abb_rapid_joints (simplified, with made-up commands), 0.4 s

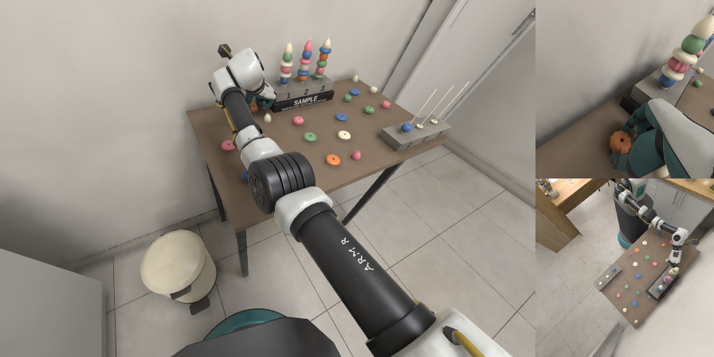R joints 87 -13 30 -32 -72 74, 825 -147 18, 27 18 -95, 57 -82 0, 20, tips 15 22 125, 15 70 126, 7 43 74, -10 40 66, -22 39 59. Torso joints 138. Base. Head -14 37. Camera 208 -23 409, 59 -20 -79, -24 -97 7
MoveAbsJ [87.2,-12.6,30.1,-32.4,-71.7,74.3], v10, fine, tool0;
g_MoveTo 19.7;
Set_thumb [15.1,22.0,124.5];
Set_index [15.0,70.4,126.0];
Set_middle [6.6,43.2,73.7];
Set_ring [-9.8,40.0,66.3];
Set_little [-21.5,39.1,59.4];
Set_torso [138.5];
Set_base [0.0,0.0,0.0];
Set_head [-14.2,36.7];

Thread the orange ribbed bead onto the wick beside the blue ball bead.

MoveAbsJ [87.5,-12.5,31.6,-32.0,-73.1,73.3], v20, fine, tool0;
g_MoveTo 3.6;
Set_thumb [15.2,34.3,121.4];
Set_index [16.3,58.5,122.7];
Set_middle [6.6,43.2,70.7];
Set_ring [-9.8,40.0,62.5];
Set_little [-20.5,39.1,56.4];
Set_base [0.1,-0.1,0.0];
